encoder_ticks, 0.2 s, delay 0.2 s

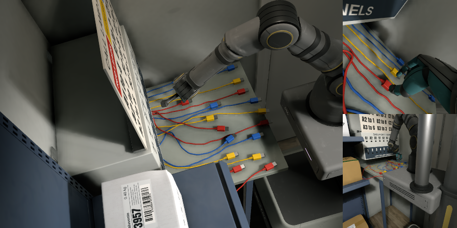R joints 16 38 0 101 -55 45 115, 475 -222 890, 0 0 -100, 1 -100 0, 14, tips 13 21 104, 13 58 106, 5 37 62. Torso joints 579. Base. Camera 509 484 1883, 2 -55 -84, -96 23 -17
2233,2475,2052,3193,1420,2562,3357,14,13,21,104,13,58,106,5,37,62,579,0,0,2048

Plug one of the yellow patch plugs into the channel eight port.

2221,2510,2038,3191,1402,2540,3394,13,13,22,104,13,56,106,5,37,62,579,0,0,2048
